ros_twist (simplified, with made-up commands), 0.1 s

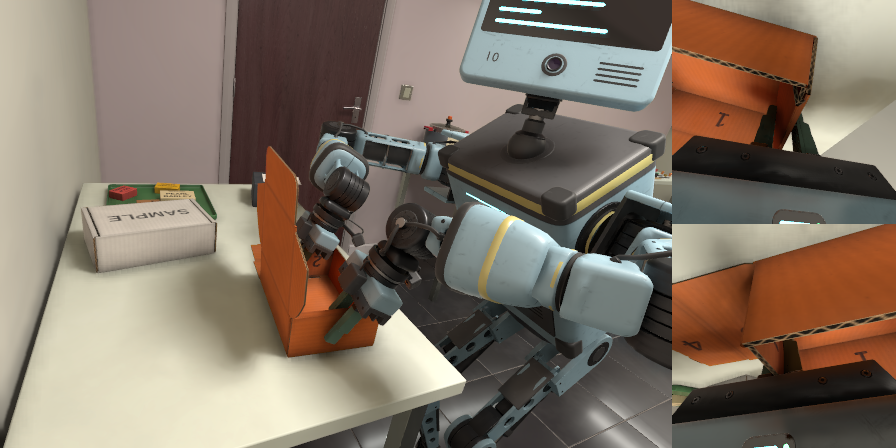R 574 -98 838, 46 -1 -89, 3 100 0, 3. L 573 119 862, 46 -14 -88, 7 99 -12, 22. Base. Camera 818 566 1253, -41 -83 -38, -91 38 16

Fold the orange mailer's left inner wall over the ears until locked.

right_twist: {linear: {x: 0.000, y: 0.000, z: 0.000}, angular: {x: 0.00, y: 0.00, z: 0.00}}
right_gripper: {position: 0.000}
left_twist: {linear: {x: 0.015, y: 0.012, z: -0.020}, angular: {x: 0.30, y: -0.38, z: 0.18}}
left_gripper: {position: 0.015}
cmd_vel: {linear: {x: 0.000, y: 0.000}, angular: {z: 0.00}}
